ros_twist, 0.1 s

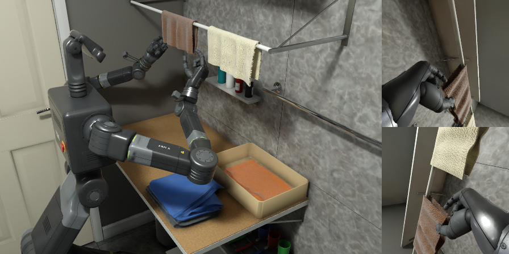R 444 -48 1382, 9 78 62, 71 -49 51, 24, tips 15 20 125, 15 74 125, 6 43 74, -10 40 66, -21 39 60. L 441 239 1373, -4 -87 49, -74 -31 -60, 24, tips 15 -19 124, 15 -74 125, 6 -43 74, -10 -40 66, -22 -39 60. Base. Camera -264 -1283 1806, 44 77 -46, 87 -50 -1

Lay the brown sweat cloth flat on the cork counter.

right_twist: {linear: {x: 0.005, y: 0.014, z: 0.039}, angular: {x: 0.08, y: 0.04, z: 0.04}}
right_gripper: {position: 0.025}
right_thumb: {thumb_x: 0.000, thumb_y: 0.000, thumb_z: 0.000}
right_index: {index_x: 0.000, index_y: 0.000, index_z: 0.000}
right_middle: {middle_x: 0.000, middle_y: 0.000, middle_z: 0.000}
right_ring: {ring_x: 0.000, ring_y: 0.000, ring_z: 0.000}
right_little: {little_x: 0.000, little_y: 0.000, little_z: 0.000}
left_twist: {linear: {x: 0.011, y: -0.002, z: 0.036}, angular: {x: -0.04, y: 0.10, z: -0.11}}
left_gripper: {position: 0.024}
left_thumb: {thumb_x: 0.000, thumb_y: 0.000, thumb_z: 0.000}
left_index: {index_x: 0.000, index_y: 0.000, index_z: 0.000}
left_middle: {middle_x: 0.000, middle_y: 0.000, middle_z: 0.000}
left_ring: {ring_x: 0.000, ring_y: 0.000, ring_z: 0.000}
left_little: {little_x: 0.000, little_y: 0.000, little_z: 0.000}
cmd_vel: {linear: {x: 0.000, y: 0.000}, angular: {z: 0.00}}
